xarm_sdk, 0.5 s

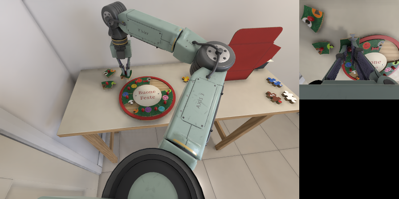R 723 156 75, 1 0 -100, 11 -99 0, 10. Camera 231 5 471, 62 4 -78, 6 -100 0
arm.set_servo_cartesian([723.4, 156.3, 74.7, -180.0, -0.4, 6.4])
arm.set_gripper_position(72)

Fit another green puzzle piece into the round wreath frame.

arm.set_servo_cartesian([718.4, 39.1, 73.8, -179.9, -0.1, 59.1])
arm.set_gripper_position(57)
